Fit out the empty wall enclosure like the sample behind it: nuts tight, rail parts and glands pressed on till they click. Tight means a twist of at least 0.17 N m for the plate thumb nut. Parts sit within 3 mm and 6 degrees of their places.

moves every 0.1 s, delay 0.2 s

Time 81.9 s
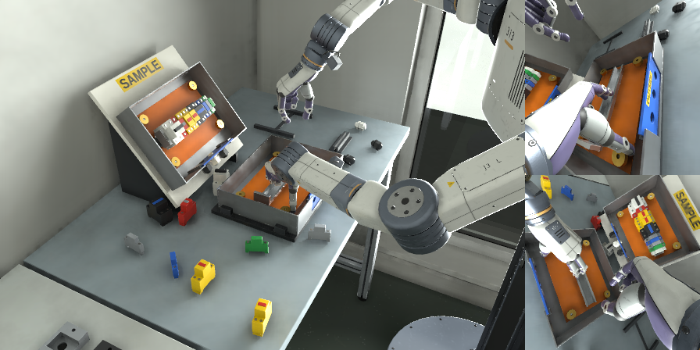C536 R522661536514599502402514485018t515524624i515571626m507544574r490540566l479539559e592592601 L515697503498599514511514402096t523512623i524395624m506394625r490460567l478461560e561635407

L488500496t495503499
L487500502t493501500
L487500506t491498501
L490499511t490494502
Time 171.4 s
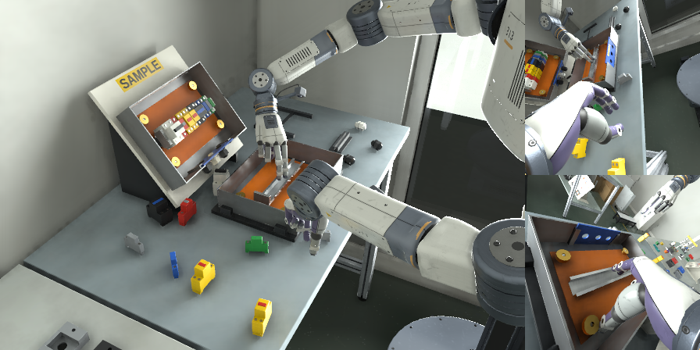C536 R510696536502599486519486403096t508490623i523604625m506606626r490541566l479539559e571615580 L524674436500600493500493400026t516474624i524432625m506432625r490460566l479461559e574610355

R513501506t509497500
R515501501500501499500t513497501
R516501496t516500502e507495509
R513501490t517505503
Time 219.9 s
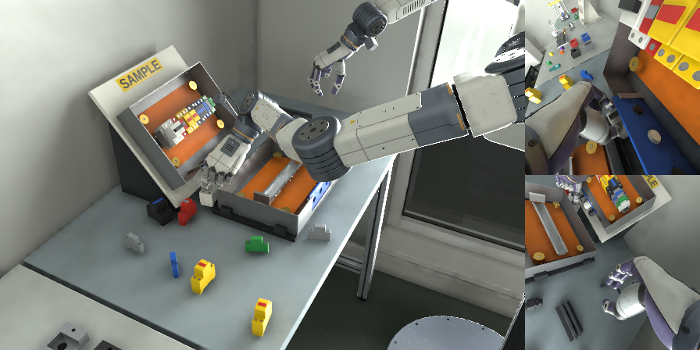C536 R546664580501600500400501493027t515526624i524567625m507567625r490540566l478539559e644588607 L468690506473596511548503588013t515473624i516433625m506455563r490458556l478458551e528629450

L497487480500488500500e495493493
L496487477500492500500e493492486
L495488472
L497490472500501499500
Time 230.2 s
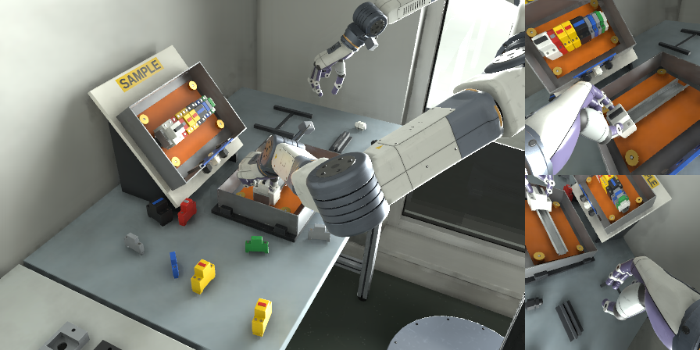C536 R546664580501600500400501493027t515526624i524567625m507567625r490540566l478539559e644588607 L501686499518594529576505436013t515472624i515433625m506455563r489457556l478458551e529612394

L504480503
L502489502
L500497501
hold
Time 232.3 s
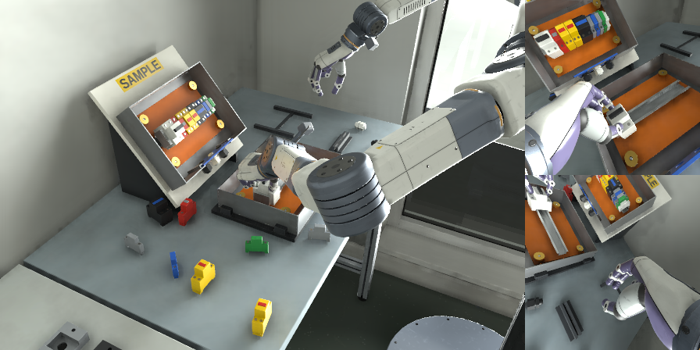C536 R547664580500600500400500493027t515526624i524567625m507567625r490540566l478539559e644588607 L501686499518593531577506437013t516472624i515433625m506455563r489457556l478458551e529612394

L501500499
L502493501
L502487502
L503480503
L503475504
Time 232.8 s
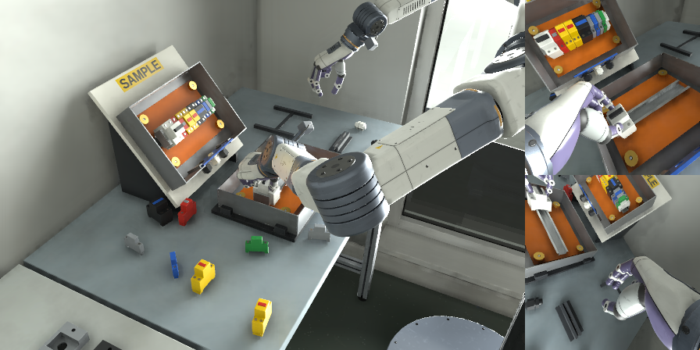C536 R546664580501600500400501493027t515526624i524567625m507567625r490540566l478539559e644588607 L501686499519594530578505437013t515472624i515433626m506455563r489457556l478458551e529612394

L504481503
L501490503
hold
L500500500
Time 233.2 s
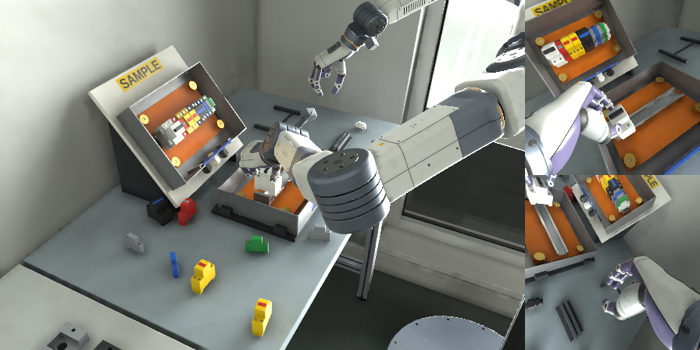C536 R547664580500600500400500493027t515526624i524567625m507567625r490540566l478539559e644588607 L503677501518594530578505437013t515472624i515433625m506455563r489457556l478458551e529609393

hold
L501500499
L499506499499499500500
L497513498498498499500
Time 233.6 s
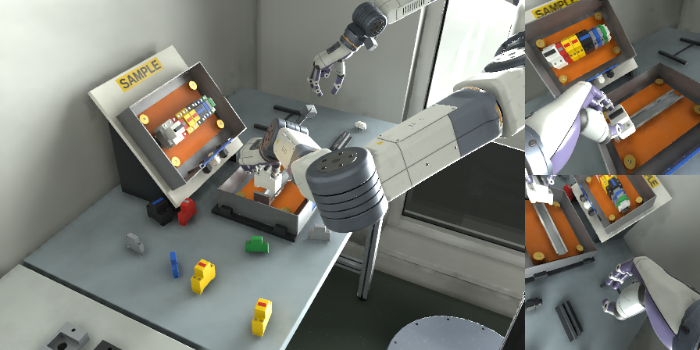C536 R546664580501600500400501493027t515526624i524567625m507567625r490540566l478539559e644588607 L502677501518594530578505437013t515472624i515433625m506455563r489457556l478458551e529609393

L497516497
L498515497
L500511498
L500509499
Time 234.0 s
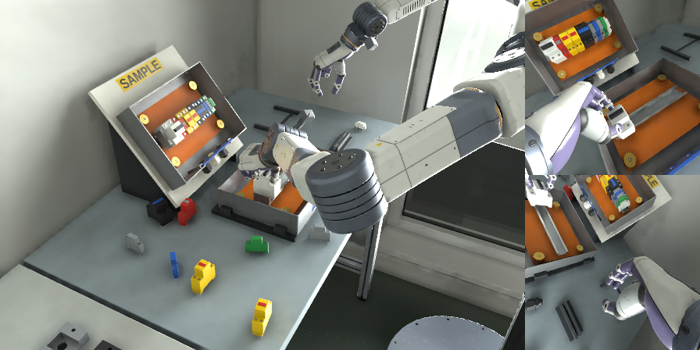C536 R546664580501600500400501493027t515526624i524567625m507567625r490540566l478539559e644588607 L502682500519594529579503438013t515472624i515433625m506455563r489457556l478458551e529611394

L500508499e499501503
L500510499499500500500
L500511499
L501512499
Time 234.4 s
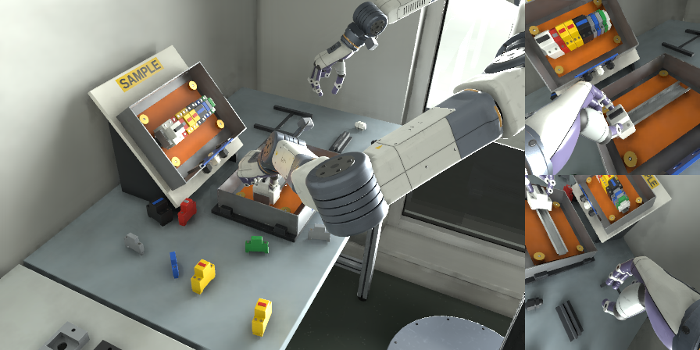C536 R546664580500600500400500493027t515526624i524567625m507567625r490540566l478539559e644588607 L501685500519594529579504438013t515472624i515433625m506455563r489457556l478458551e529612395

hold
hold
L500509498
hold
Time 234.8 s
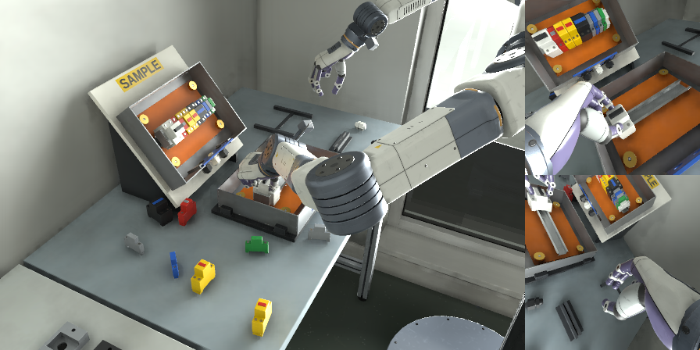C536 R547664580500600500400500493027t515526624i524567625m507567625r490540566l478539559e644588607 L501687500518594529578504438013t516472624i515433625m506455563r489457556l478458551e529613396

L500508498t501487497i502514496
L500503498t500496499i500505499
L501497499499499500500t500501500i500499500
L500488499499493499500t500503500i500497500
L500479499500488499500t500505500i500496500
L497476498501484500500t500507500i500495500m500501505r500502503l501502503
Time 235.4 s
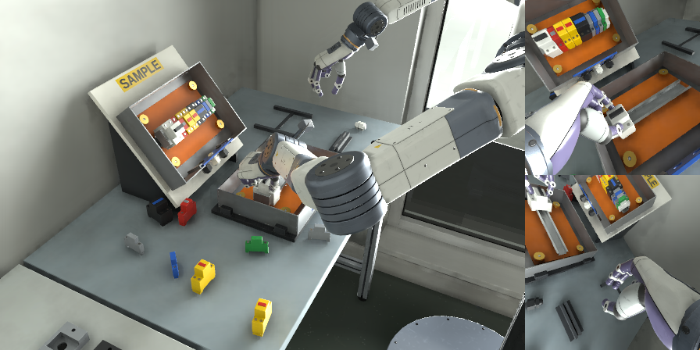C536 R546664580501600500400501493027t515526624i524567625m507567625r490540566l478539559e644588607 L502686500518594528579503438015t516473624i515432626m506455563r489457556l478458551e529612395

L494481497501482500500m500502507r500501503l500501503
L488487497501481499500m500501507r500502506l501502505
L484492496500481499500m500500506
L483497496500481499500r500500504l500500502e497503507
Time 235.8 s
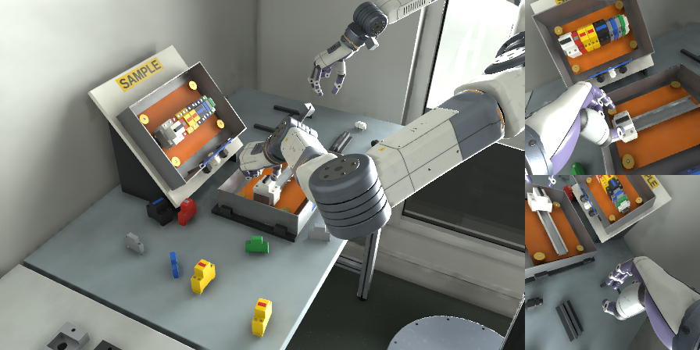C536 R546664580500600500400500493027t515526624i524567625m507567625r490540566l478539559e644588607 L499677499511594533592503460024t515480624i515426626m506457569r490458559l478459554e530613393

L483500495500481500500m500499503r500500502l500500502e497504508
L483502495501481500500r500500502e497506509
L483504495501482500500r500500502l501500502
L482505496501482500500
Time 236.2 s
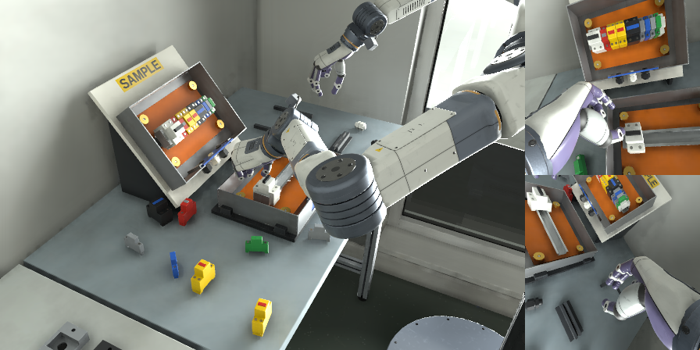C536 R546664580501600500400501493027t515526624i524567625m507567625r490540566l478539559e644588607 L492676497503593536599502487025t515481624i515426626m506456574r490459564l478460558e529615396

L482506496500481500500l501500501
L483506496500481499500
L483505496501481500500
L483506496501481500500r500501500
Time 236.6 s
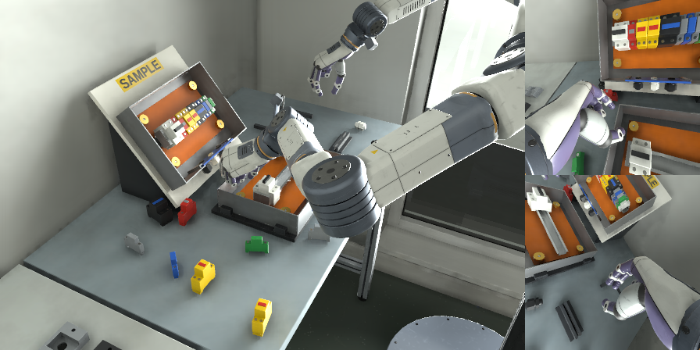C536 R546664580501600500400501493027t515526624i524567625m507567625r490540566l478539559e644588607 L484678495493593536599502514025t516481624i515425626m506456574r490459566l479461559e528619402

L484507496500482500500
L483506496500482500500
L483506496501481500500e497506519
L483506496501481500500e497506520
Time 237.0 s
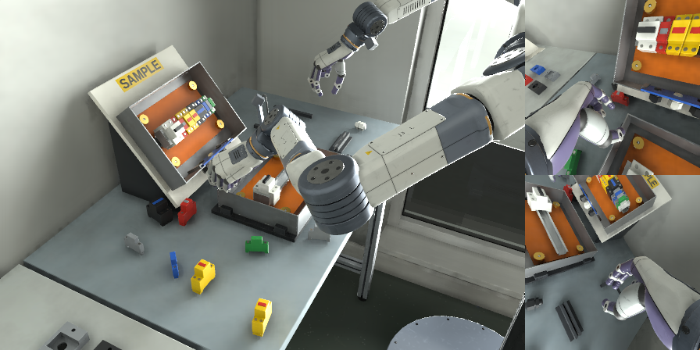C536 R546664580501600500400501493027t515526624i524567625m507567625r490540566l478539559e644588607 L477680494485593535593501538025t516481624i515425626m506456574r490460566l479461559e527622407

L483506497500481501500e497506521
L483506497500481501500
L482505497501481500500
L484505497501481500500
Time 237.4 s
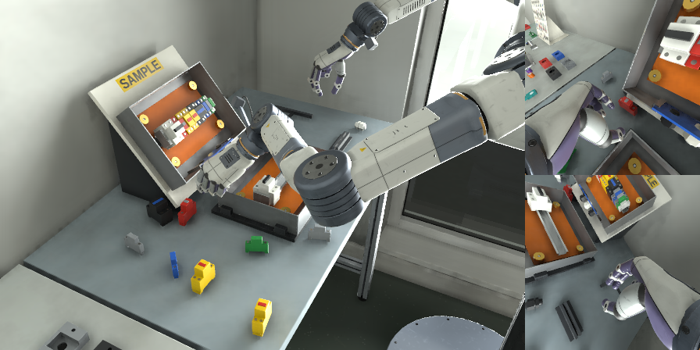C536 R546664580501600500400501493027t515526624i524567625m507567625r490540566l478539559e644588607 L469683492474592529577501564025t516481624i515425626m506456574r490460566l479461559e526625417

L487505497501482501500
L489504498500482501500
L491503499500483501500
L495502500500489500500
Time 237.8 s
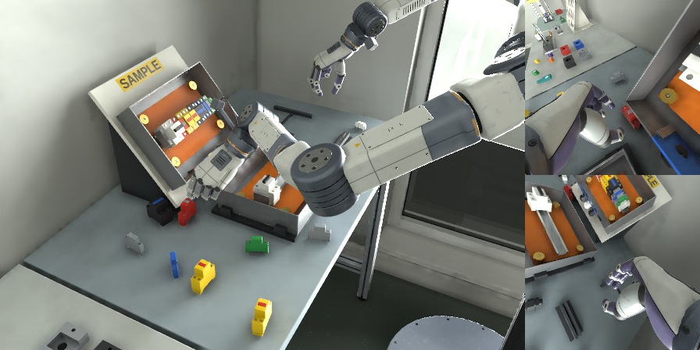C536 R546664580501600500400501493027t515526624i524567625m507567625r490540566l478539559e644588607 L463685490468592524559500581025t516481624i515425626m506456574r490460566l479461559e526628425

L499501499500496500500
hold
L500500499
L499501500
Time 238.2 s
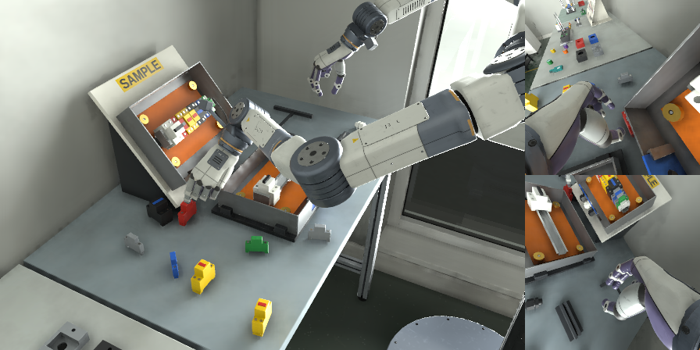C536 R546664580501600500400501493027t515526624i524567625m507567625r490540566l478539559e644588607 L460686490464591518545500589025t516481624i515425626m506456574r490460566l479461559e526629431

L493510504
L487519507
L487521507
L489517505
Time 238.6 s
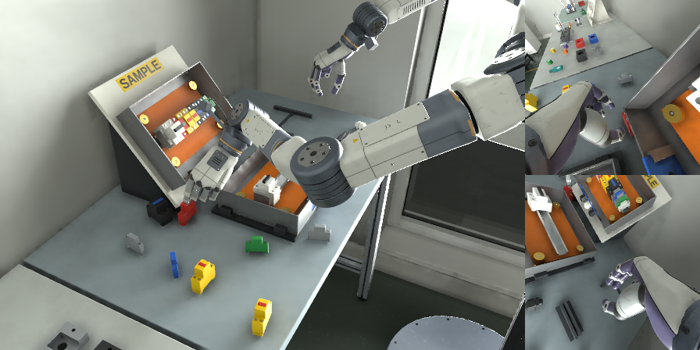C536 R546664580501600500400501493027t515526624i524567625m507567625r490540566l478539559e644588607 L458688491464591518545500589025t516481624i515425626m506456574r490460566l479461559e527630435

L492512504
L495508503
hold
hold
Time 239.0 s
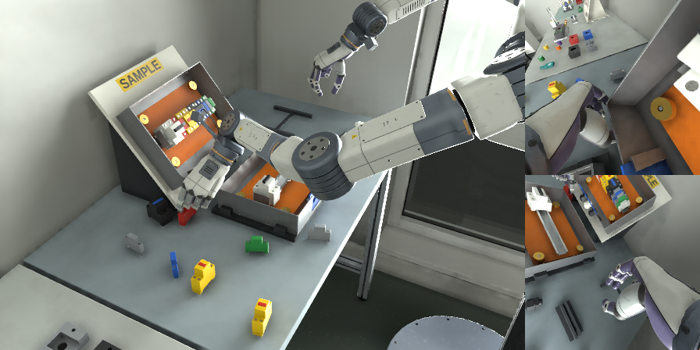C536 R546664580501600500400501493027t515526624i524567625m507567625r490540566l478539559e644588607 L454695493464592518545500589025t516481624i515425626m506456574r490460566l479461559e528632440

L500500500
hold
Lt500495501i500507500
Lt499489501i500513500
Lt499489500
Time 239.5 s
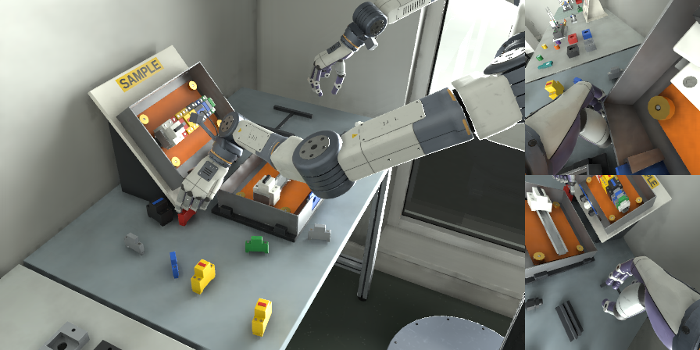C536 R546664580501600500400501493027t515526624i524567625m507567625r490540566l478539559e644588607 L454696493464591518545500589023t516480624i515427626m506456574r490460566l479461559e528632441

Lt500494500i500504500
Lt501495498i501506498
Lt501489497i502513496m500500497r500499498l500500498
Lt502482495i503519494r500500497
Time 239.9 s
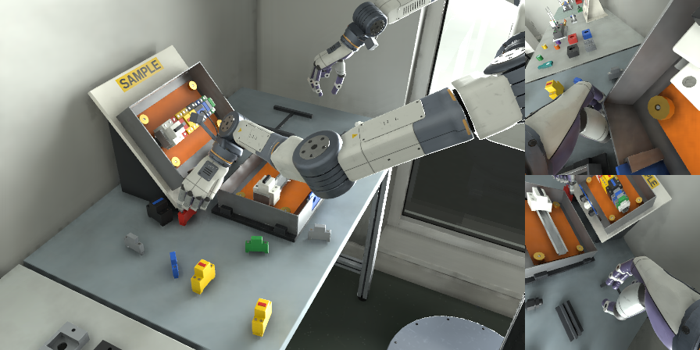C536 R546664580501600500400501493027t515526624i524567625m507567625r490540566l478539559e644588607 L454696493464591518545500589014t515474625i515433626m506456574r490460566l479461559e528632441

Lt502481494m500500497l501500497
L500500500i503518494m500500497r500500497
Li502518494m500500497r500500497l501499498
Lm500500497r500500497l500500498
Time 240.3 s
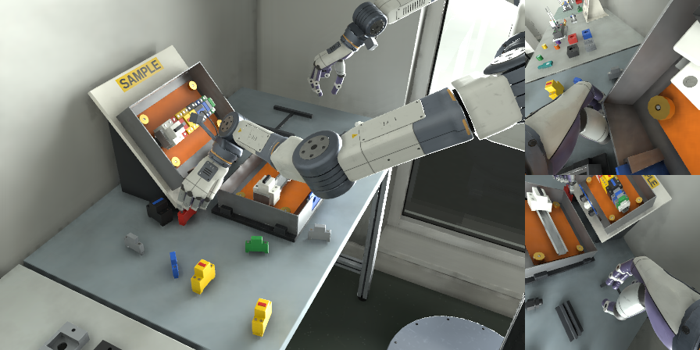C536 R546664580501600500400501493027t515526624i524567625m507567625r490540566l478539559e644588607 L454696493464591518545500589013t515473624i516435626m507456571r490460563l479461557e528632441

hold
L501500500m500500497r500499497l500500498e498496499
L504497498
L509492495m500500497r500499498l500499498
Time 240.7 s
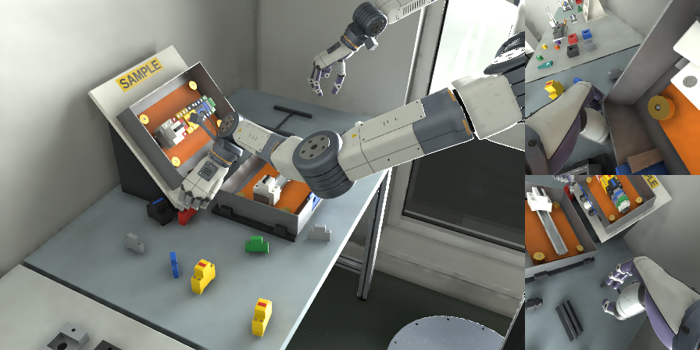C536 R546664580501600500400501493027t515526624i524567625m507567625r490540566l478539559e644588607 L454696493464591518545500589013t515473624i515435626m507456567r490460560l479460554e528632441

L517482491
L524471487m500499498r500499498l500499499
L530463488
L531461492500501500500
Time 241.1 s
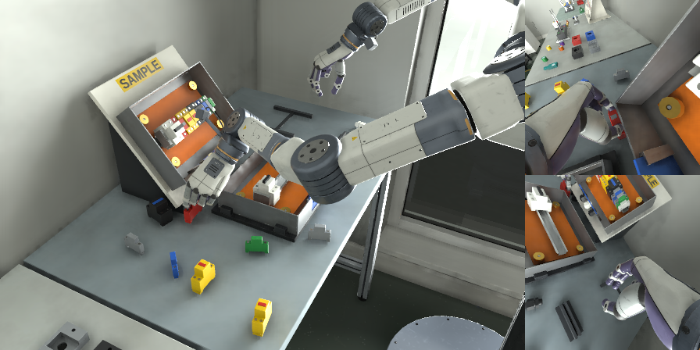C536 R546664580501600500400501493027t515526624i524567625m507567625r490540566l478539559e644588607 L459690491464591518545500589013t515473624i515435626m507456564r490459557l478459552e527630435

L527467498500506500500m500500499r500498499l500499499
L522478502500512499500e498489479
L517487505500516499500e499490480
L513490505500519500500e500491480
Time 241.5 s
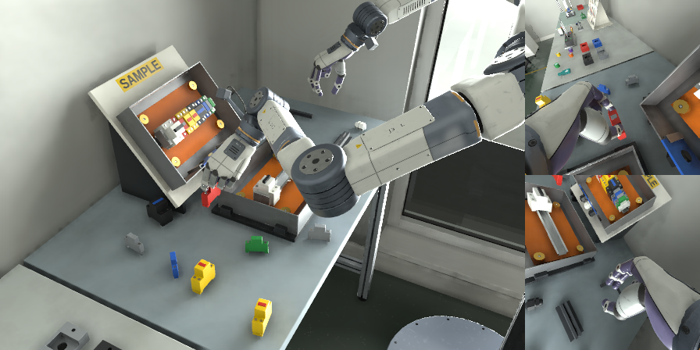C536 R546664580500600500400501493027t515526624i524567625m507567625r490540566l478539559e644588607 L471676488464591521550500586013t515473624i515435626m507455563r490457556l478458551e526627423

L512492505500520500500e501492480
L512492506500520500500e501491480
L513493507500520500500
L512493507500520500500
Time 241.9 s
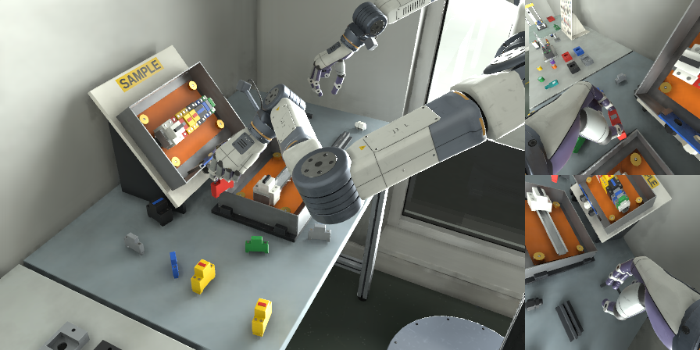C536 R546664580501600500400501493027t515526624i524567625m507567625r490540566l478539559e644588607 L478671491473591530574500567013t515473624i515435626m507455562r490457556l478458551e526622412

L511494507500519500500
L511494507500519500500
L512494507500520499500
L512493508500520499500
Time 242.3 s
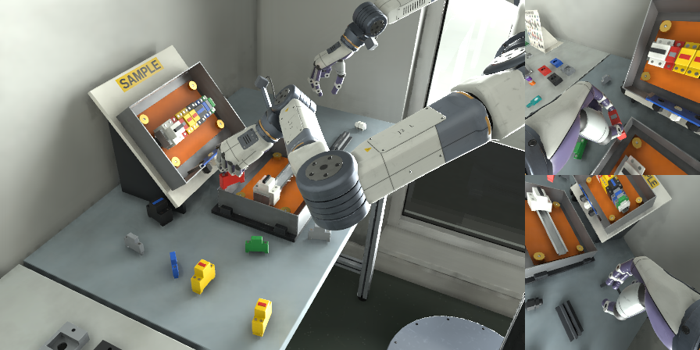C536 R546664580501600500400501493027t515526624i524567625m507567625r490540566l478539559e644588607 L482669494481591536589500546013t515473624i515435626m507455562r490457556l478458551e527620407

L512493508501519500500
L511493508501519500500
L511494508500520500500e501488488
L511494509500520500500
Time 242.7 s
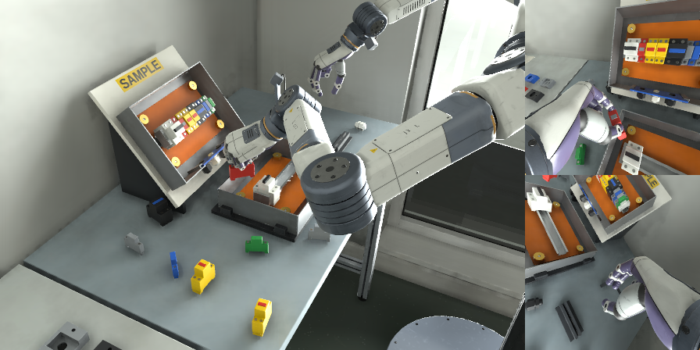C536 R546664580501600500400501493027t515526624i524567625m507567625r490540566l478539559e644588607 L488667497492591540598500519013t515473624i515435626m507455562r490457556l478458551e528617401

L512494508500520500500
L512494508501520500500
L512495508501519500500
L512495509500519500500
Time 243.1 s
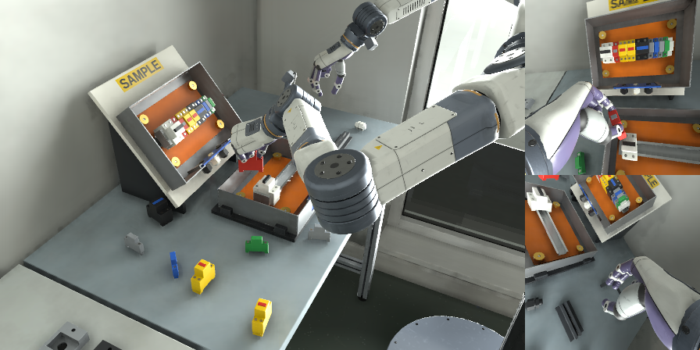C536 R546664580501600500400501493027t515526624i524567625m507567625r490540566l478539559e644588607 L493664501504592540600500490013t515473624i515435626m507455562r490457556l478458551e528613397

L511496509500520500500
L512498510500519500500
L519508513500513500500
L525518517500508500500t501482495i503519494
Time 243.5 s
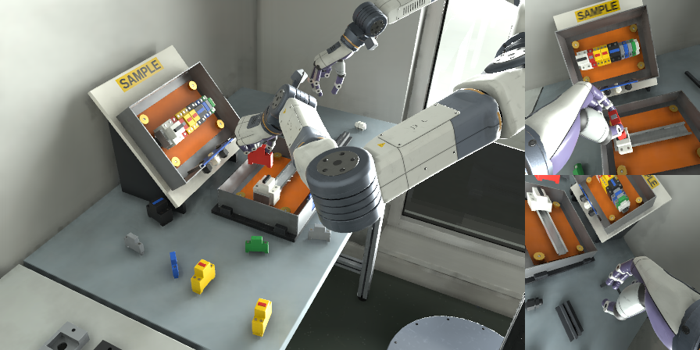C536 R546664580501600500400501493027t515526624i524567625m507567625r490540566l478539559e644588607 L499662504515592537593500462013t515473624i515435626m507455562r490457556l478458551e528610395

L519531512e499513510
L508536505
L501525501501500499500
L500509500
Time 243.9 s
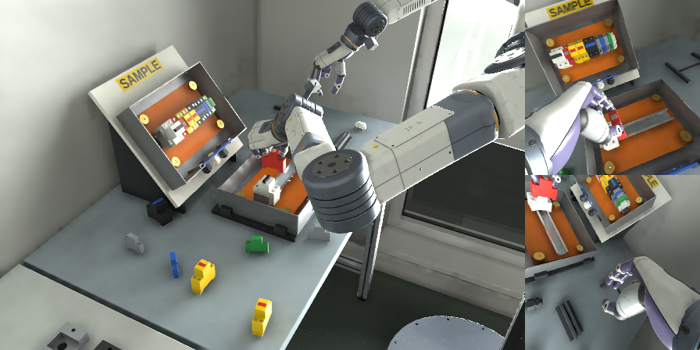C536 R546664580501600500400501493027t515526624i524567625m507567625r490540566l478539559e644588607 L507672509519592535588500453013t515473624i515435626m507455562r490457556l478458551e528614398

hold
hold
L498509496500500502500
L495519493500501503500
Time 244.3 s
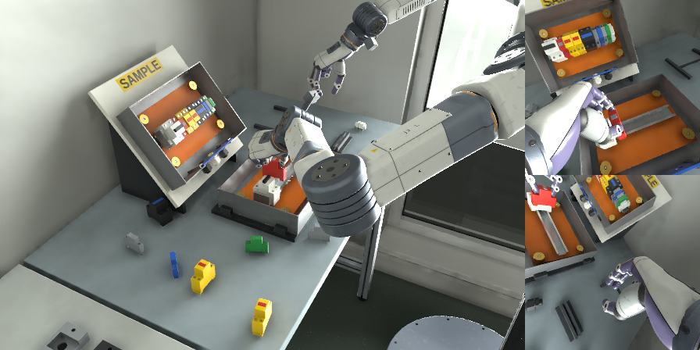C536 R546664580501600500400501493027t515526624i524567625m507567625r490540566l478539559e644588607 L507676510520591536588500453013t515473624i515435626m507455562r490457556l478458551e528616399

L495522493
L497518496
L499514498500500501500
L499511498
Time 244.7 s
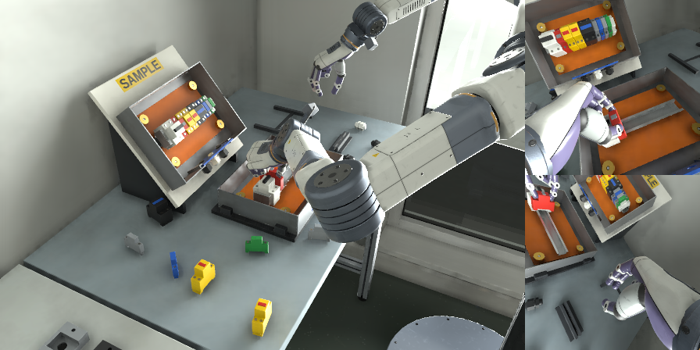C536 R546664580501600500400501493027t515526624i524567625m507567625r490540566l478539559e644588607 L505684508518591536588502452013t515473624i515435626m507455562r490457556l478458551e530619398

L499511498
L499514498
L499513498
hold
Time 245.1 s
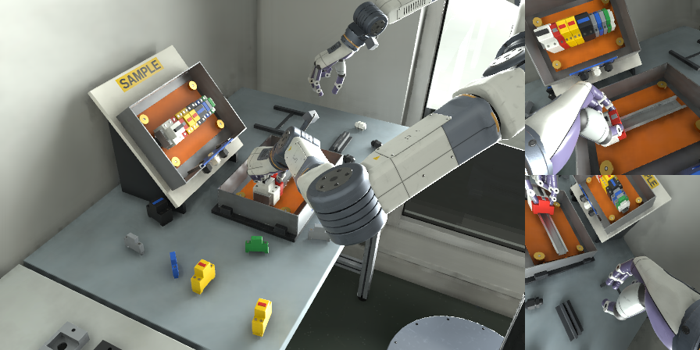C536 R547664580500600500400500493027t515526624i524567625m507567625r490540566l478539559e644588607 L505687507517591537587503451013t515473624i515435626m507455562r490457556l478458551e530621399

hold
hold
L499503498t500486497i502514496
L499495499t500495499i501505499
L499477499t500501500i500499500
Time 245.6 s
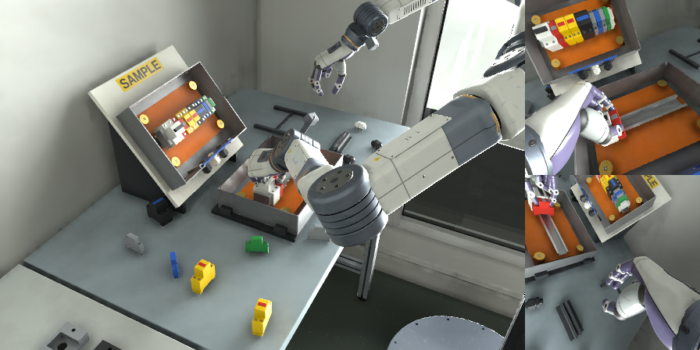C536 R547664580500600500400500493027t515526624i524567625m507567625r490540566l478539559e644588607 L505687507517592537587503451013t515473624i515435626m507455562r490457556l478458551e530621399

L499457499t500503500i500497500
L500446499t501504500i500495500e494473492
L502451500t500506500i500491500m500501505r500502504l501502503
L500469500m500501506l500501503
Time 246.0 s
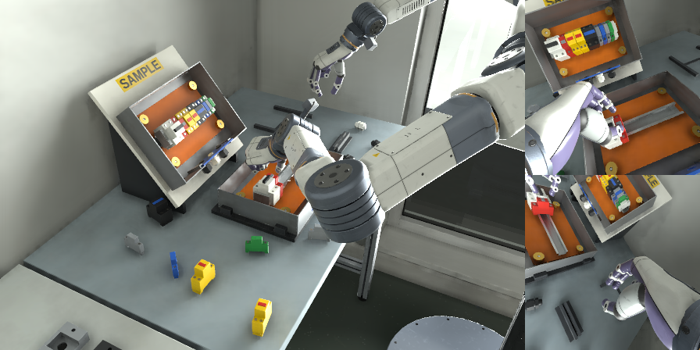C536 R546664580501600500400501493027t515526624i524567625m507567625r490540566l478539559e644588607 L505676507517592536588503452017t515476624i515433626m507455562r490457556l478458551e530617397

Lm500500506r500502507l501502505
L500500500i500499500m499500506r500500504l500501503
Lm499500505r500500504
Lm500501504l500500502 B499501499
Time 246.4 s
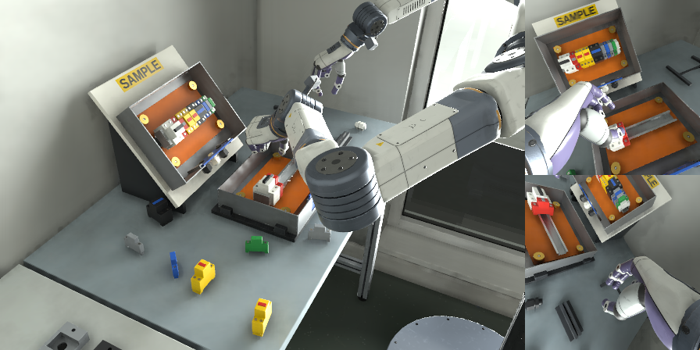C536 R546664580501600500400501493027t515526624i524567625m507567625r490540566l478539559e644588607 L505665507517592536588503452025t515480624i515425626m507456569r490459562l478460555e528611395

Lm500500502r500500502 B498510491
L500500500 B498525476
Lr500501501l500500502 B495538463
Lr500501501 B493542459
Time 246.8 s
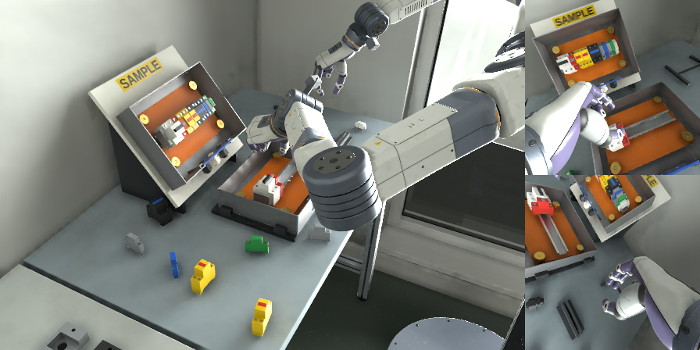C536 R548664580500600500400500495027t515526624i524567625m507567625r490540566l478539559e645588606 L505665508517592535587503450025t515481624i515425626m506457574r490459565l478460558e527611395

Ll501500501 B493537465
B495523478
hold
hold
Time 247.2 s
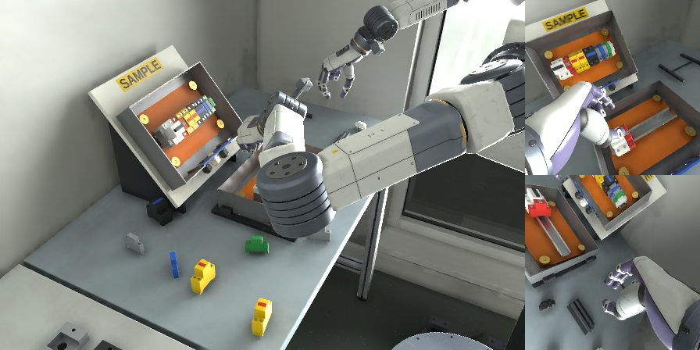C536 R552664574501600501400501506027t515526624i524567625m507567625r490540566l478539559e652588590 L501665507522592534581503441025t515481624i515425626m506456574r490460566l479460559e512611394

hold
hold
hold
hold
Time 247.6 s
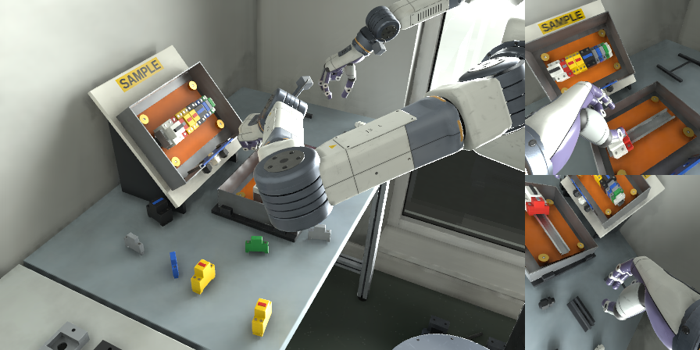C536 R553664576500600500400500506027t515526624i524567625m507567625r490540566l478539559e653588589 L502665509522592533580503440025t515481624i515425626m506456574r490460566l479460559e510611395

hold
hold
hold
hold
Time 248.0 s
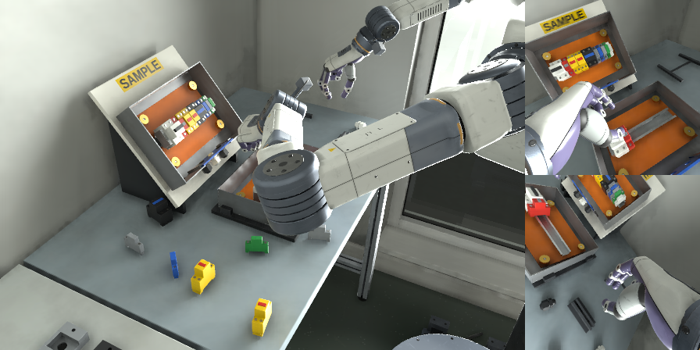C536 R553664575501600500400501506027t515526624i524567625m507567625r490540566l478539559e653588589 L502665508522592533580503440025t515481624i515425626m506456574r490460566l479460559e510611395

L499505478498508501500t500505500i500496500
L498510458496516503500t500510500i500490500
L498511449496518504500
L499511448496519504500
